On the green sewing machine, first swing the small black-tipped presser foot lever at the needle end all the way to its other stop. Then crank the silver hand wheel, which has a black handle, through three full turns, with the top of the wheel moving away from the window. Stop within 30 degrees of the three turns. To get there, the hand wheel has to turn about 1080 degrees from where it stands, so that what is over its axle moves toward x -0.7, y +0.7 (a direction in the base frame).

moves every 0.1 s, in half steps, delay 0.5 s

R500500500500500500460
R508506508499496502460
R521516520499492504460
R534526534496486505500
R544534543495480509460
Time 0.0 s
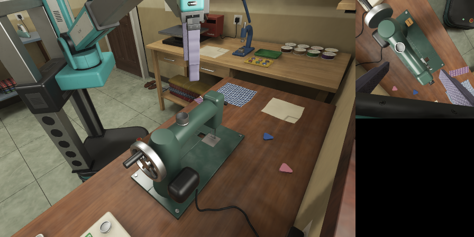C539 R503554377500600500493500600128e486493393

R552540552495472511460
R557544555494468513460
R559548558492466514460
R557548557492466514464
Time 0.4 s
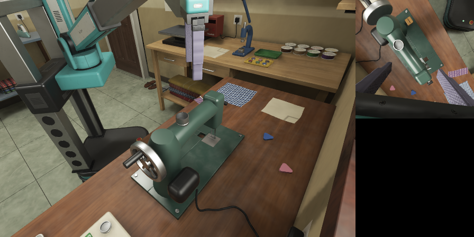C539 R507557381498600499488501599094e491496397

R556550555494464515500
R554552552494464513500
R552558552492466512500
R549564549492466512500
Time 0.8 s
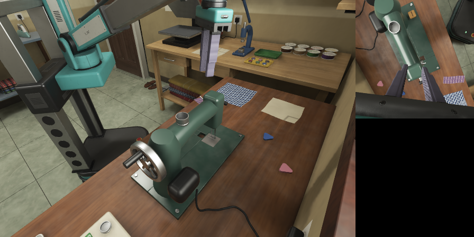C539 R519566392489599493466503594016e507504411

R541566540494468513500
R533566532495474511500
R521564520496480507500
R510558509496486505500
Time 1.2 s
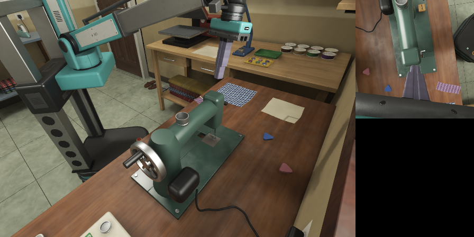C539 R530577403482597484442503582000e522516426

R502546501
R499532498500498500500
R497518497
R499506498
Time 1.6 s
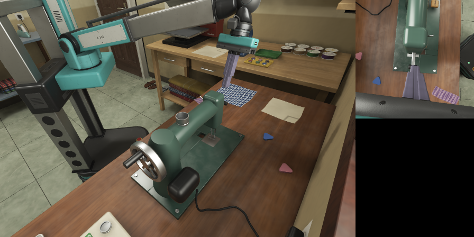C539 R538591410478594476427500568000e531530437

hold
hold
R500502500
R497514497
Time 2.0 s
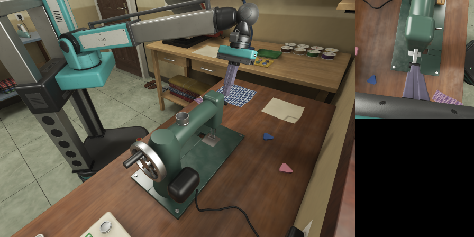C539 R538599410477594474425500566000e531537438

R496528493500498500500
R496534493
R497534495
R495532495
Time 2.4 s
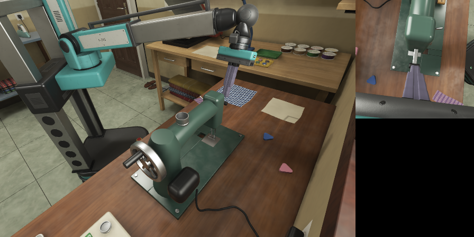C539 R538599410478594474425500566000e531537438

R494532492
R491530489
R491526489
R491518489
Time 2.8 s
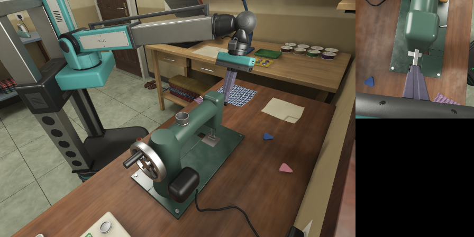C539 R537606409478594474424500565000e530542437

R492510492
R495504495
hold
hold
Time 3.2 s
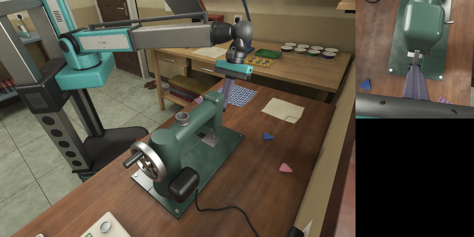C539 R535612407478594474424500565000e528548435

R500484500
R505462505499502502540
R513438514500500500540
R516426519500500500540
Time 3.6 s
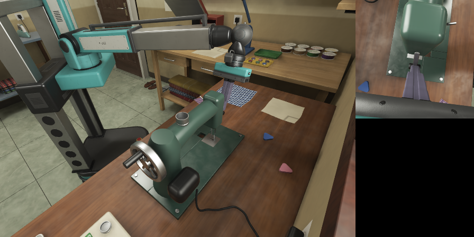C539 R535613406478594474424500565000e527549434

R514410516501500498540
R509400511503500497523
R493398496506498491500
R476408475507498489500
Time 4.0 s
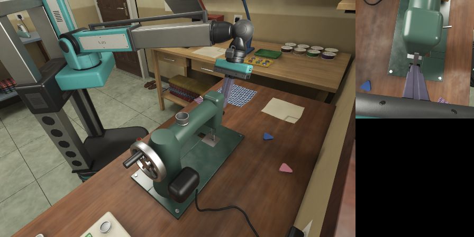C539 R536606407478594474425500566001e529543435

R455430452508498488500
R441454434508500486500
R433474426510500486500
R430484423510498486500
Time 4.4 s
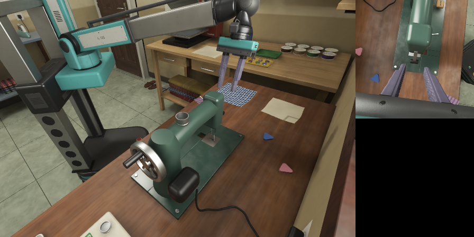C539 R537586409481595476424501565046e528524436

R430492423508498486500
R430496423508498486500
R430498423511498484500
R430498423511498484500
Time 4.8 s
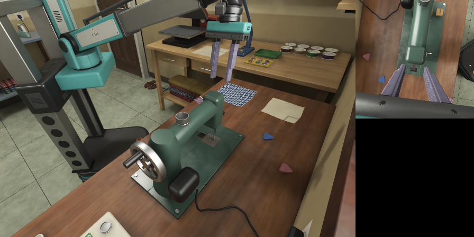C539 R526574397491598482424505565046e511513421

R430498423509498484500
R432498423509498484500
R432498423511498484500
R430498423510498486500
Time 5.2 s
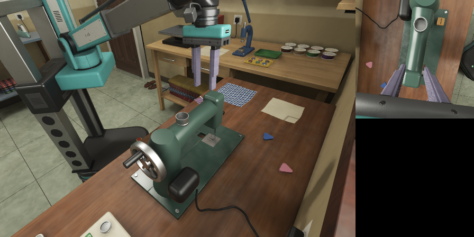C539 R511573380502599489424509564046e491511403

R430498423508498486500
R430498423508498486500
R429498420510500486500
R429498420510500486500
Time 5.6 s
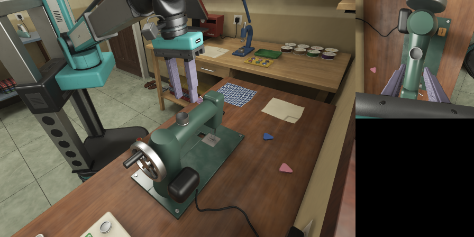C539 R496573364514599497424513564046e470511384

R430498423508498488500
R432502423506498487500
R436514424505500489500
R447530429504500493500
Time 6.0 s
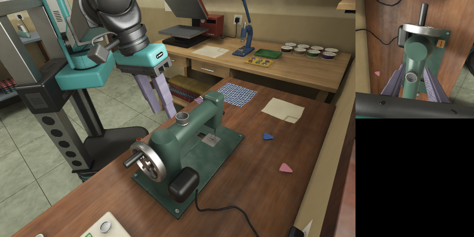C539 R480572347525597504425517564046e450512365

R471550453
R498566477
R514564495
R516554500500500500500
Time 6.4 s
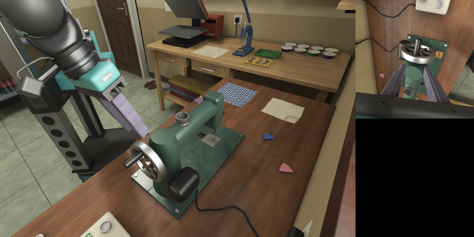C539 R466573331534594509426521564046e432514347

R514538504
R510526503
R506512502
R502504501
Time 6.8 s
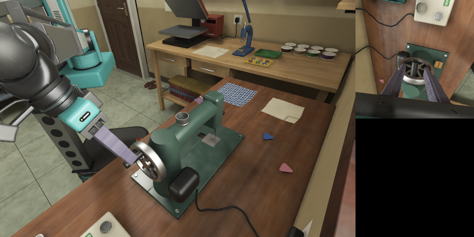C539 R463585324535593510426521564046e429525340

hold
R500500500500500500469
hold
hold
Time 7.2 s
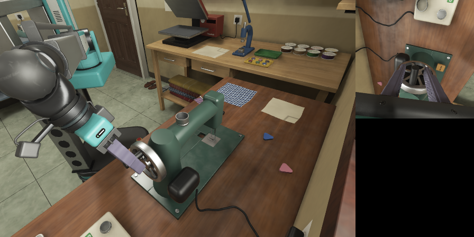C539 R465591325535593510426521564046e431531340

hold
hold
hold
hold
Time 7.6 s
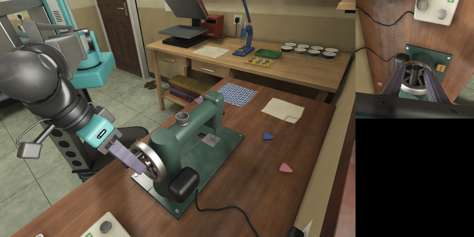C539 R465592325535593510426521564046e431531340

hold
R500500500500500500497
hold
hold
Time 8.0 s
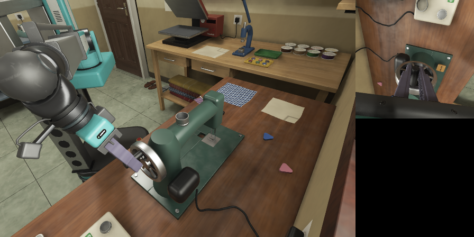C539 R465592325535593510426521564018e431531340

R497498503
R492500508
R486502513
R481506518
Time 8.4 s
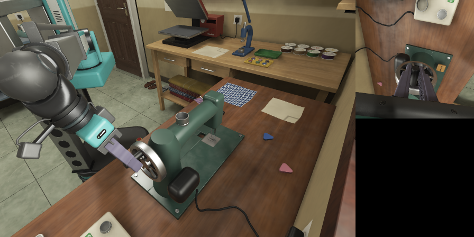C539 R465592325535593510426521564018e431531340

R475514522501500502506
R472524526
R473538524
R478550521
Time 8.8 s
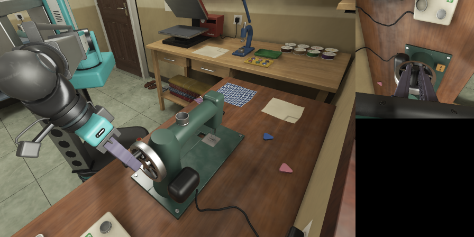C539 R464591326536593510426522564018e430531342

R486560513
R497564503
R508564494
R516560486
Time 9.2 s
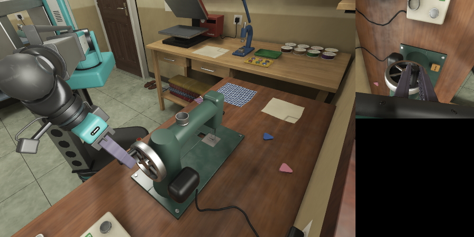C539 R459596331536593510426521564018e425535347

R525552478
R532544474
R538534467
R541520464
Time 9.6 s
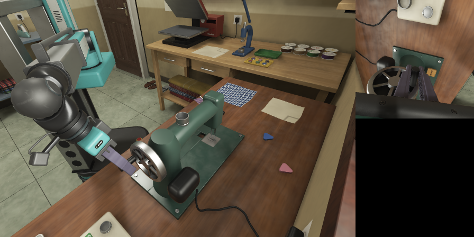C539 R458608331536593510426521564018e424546348

R543502464
R541484465
R536464468
R530450475
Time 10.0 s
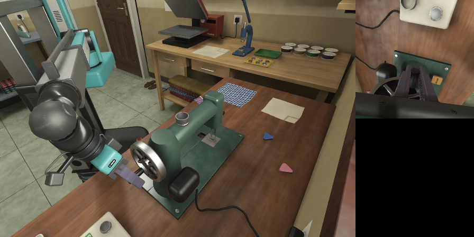C539 R464616326535593511426521564018e430553342

R519440484
R508434494
R496434505
R486438513
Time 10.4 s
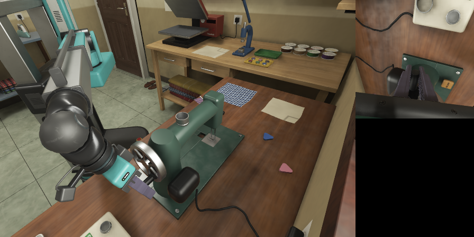C539 R472614319535593511426520564018e437551335

R475446522
R467454528
R462468533
R459482536
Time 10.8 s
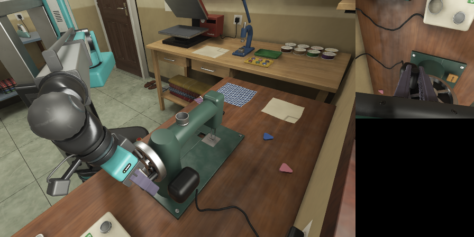C539 R474602317535593510426521564018e439539333

R459500536
R459514536
R462532533
R470544527
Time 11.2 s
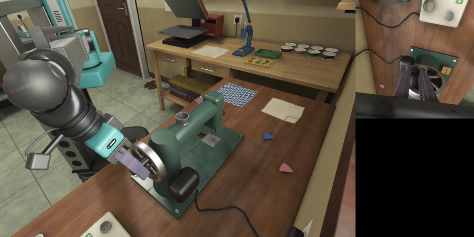C539 R468592323535593510426521564018e434531339

R479556517
R489562509
R501566498
R511566491
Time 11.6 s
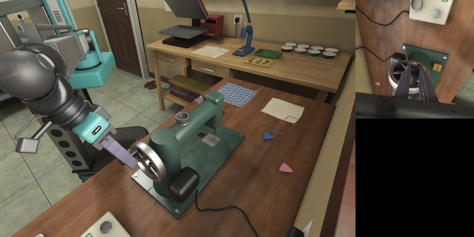C539 R460594330536593510426522564018e426533346

R519558482
R527550476
R535540470
R541528465
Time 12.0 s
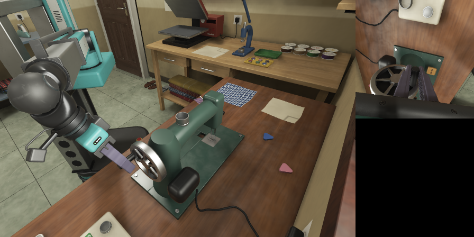C539 R457606332536593510426521564018e424544348

R541510464
R543492464
R539474465
R535458470
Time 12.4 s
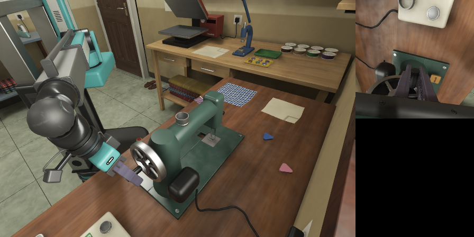C539 R463616327535593511426521564018e429552343

R524446480
R516440488
R502436499
R492434506
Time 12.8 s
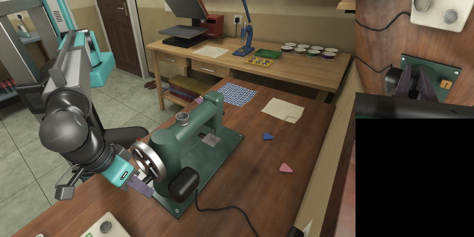C539 R471615320535593511426520564018e436552336

R481440518
R473446524
R465458530
R462472533
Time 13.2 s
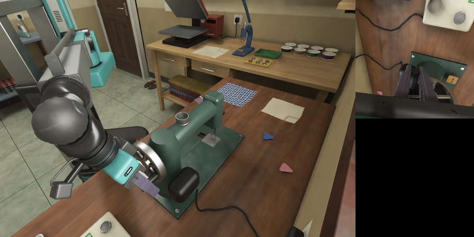C539 R474604317535593510426521564018e440541333

R459488536
R459504536
R459522535
R464536532
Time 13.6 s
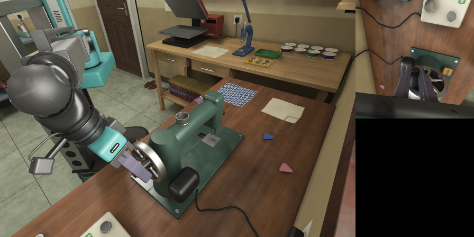C539 R469593322535593510426521564018e435532337

R473552524
R481560516
R495564505
R503564497
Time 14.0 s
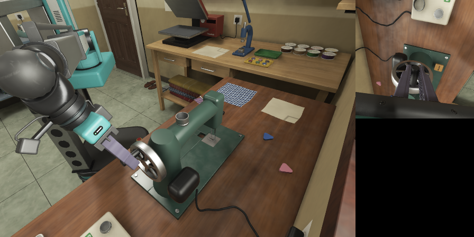C539 R461593329536593510426521564018e427532345

R514562487
R522556481
R530546475
R535538470
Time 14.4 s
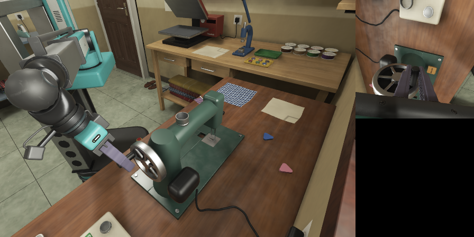C539 R457604332536593510426521564018e423542348

R541524464
R544508462
R544488462
R538470467
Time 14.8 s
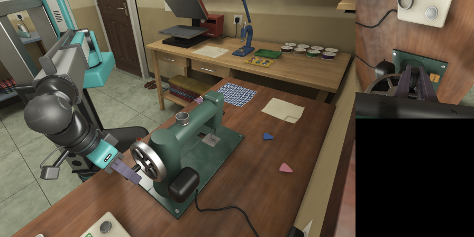C539 R461614328536593510426521564018e427551344

R530454473
R522444481
R510436492
R500434500
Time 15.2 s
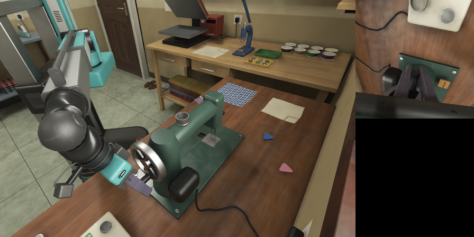C539 R469616321535593511426520564018e435553337

R489438511
R478444519
R473456524
R470468525
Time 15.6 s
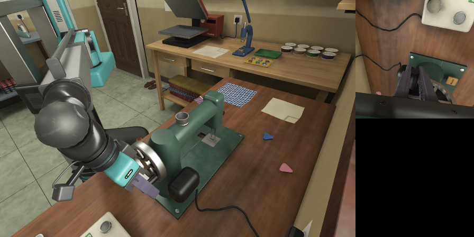C539 R474606317535593510426521564018e440543333

R473480524
R478490521
R483496516
R487498511
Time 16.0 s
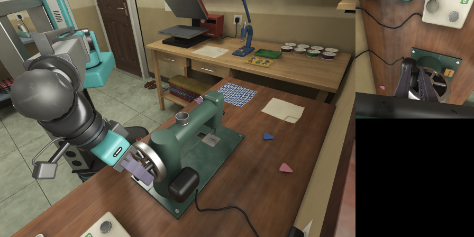C539 R471595320535593510426521564018e436533336

hold
R497502503
hold
hold
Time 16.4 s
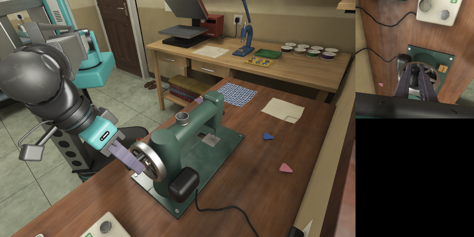C539 R466591324535593510426521564018e432531340

hold
R500502500500500500528
hold
hold
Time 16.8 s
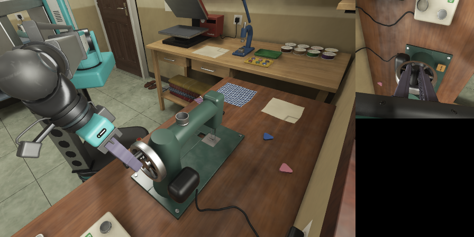C539 R465591325535593510426521564018e431530341

hold
hold
hold
hold
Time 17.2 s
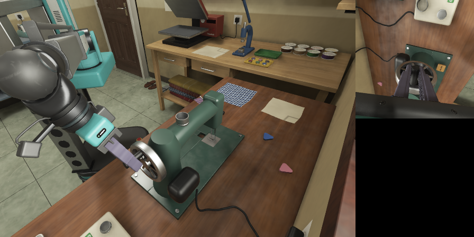C539 R465591325535593510426521564018e431530341

hold
R496490499
R490474499
R480454499500500500540
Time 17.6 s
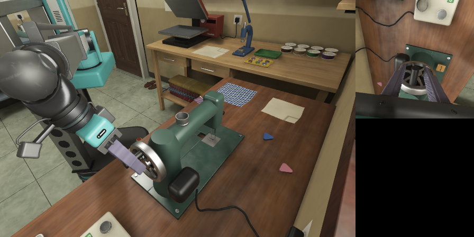C539 R465591325535593510426521564046e431531341

R471440498500500500540
R465434501500500500540
R461434506500500500540
R462444508500500500540
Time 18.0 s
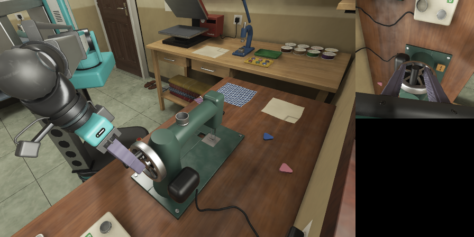C539 R464589325535593510426521564046e430528340

R469456506500500500540
R480472505502500501540
R493488502502500501540
R499498502500500500528
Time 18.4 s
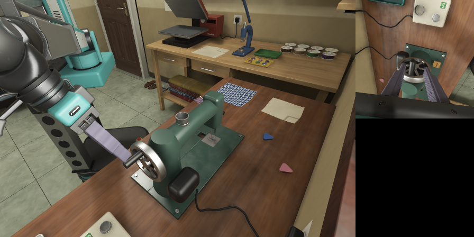C539 R457576325535593510426521564060e424517341

hold
R500500500
hold
hold
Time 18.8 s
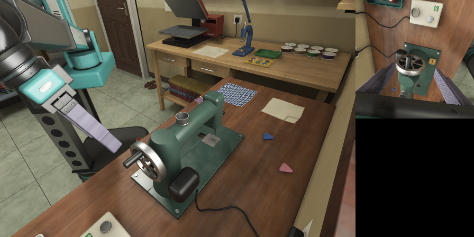C539 R453569326535593510426521565122e420511342

hold
hold
hold
hold
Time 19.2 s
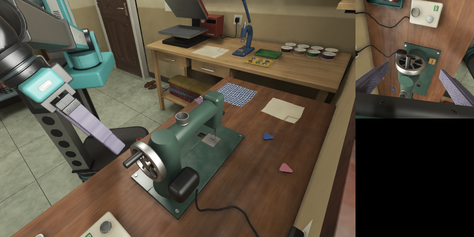C539 R453569326535593510426521564128e420511342

hold
hold
hold
hold
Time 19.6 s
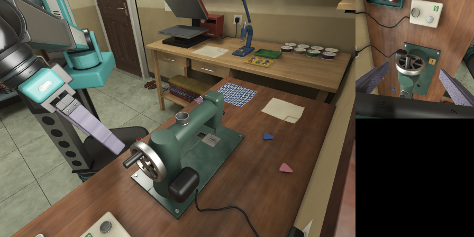C539 R453569326535593510426521564128e420511342

hold
hold
hold
hold
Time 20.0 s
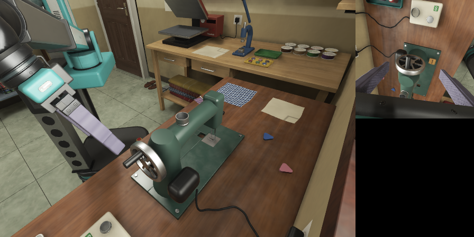C539 R453569326535593510426521564128e420511342

hold
hold
hold
hold
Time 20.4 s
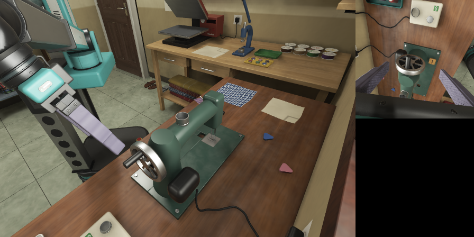C539 R453569326535593510426521564128e420511342

hold
hold
hold
hold
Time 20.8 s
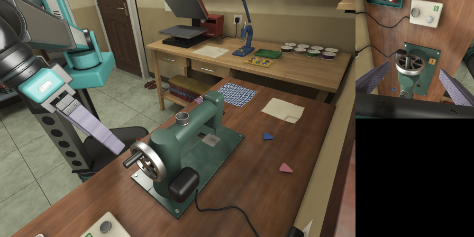C539 R453569326535593510426521564128e420511342

done
